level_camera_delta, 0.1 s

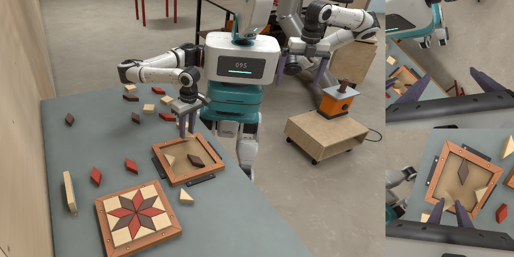R 6 709 870, -1 100 1, -75 0 -66, 35. L 415 485 916, 0 100 0, 100 0 -9, 128. Base. Camera 1657, 3 62 79, 100 -4 0

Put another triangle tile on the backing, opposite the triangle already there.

R547503476498522499490 L500501500500500500500 B500500500
